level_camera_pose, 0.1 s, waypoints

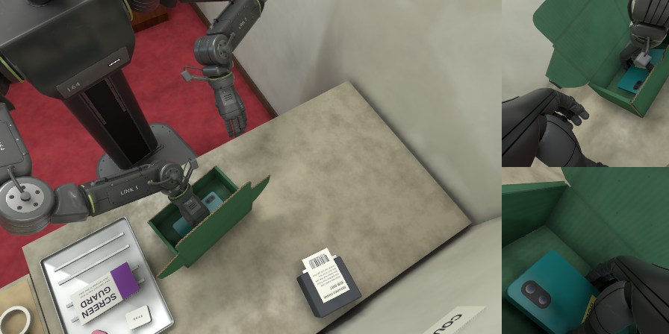R -116 933 248, 0 100 0, 69 0 -72, 73, tips 13 -5 105, 18 81 106, 3 81 105, -10 81 102, -23 78 91. L -45 777 467, 0 100 0, -42 0 91, 60, tips 13 -3 105, 18 -76 106, 3 -76 105, -11 -76 102, -23 -75 91. Base. Camera 950, 2 92 40, 100 -3 0
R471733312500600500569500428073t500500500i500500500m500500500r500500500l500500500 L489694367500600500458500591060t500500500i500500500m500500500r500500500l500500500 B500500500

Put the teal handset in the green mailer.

R471733312500600500569500428075i500501500m500501500r500501500l500501499
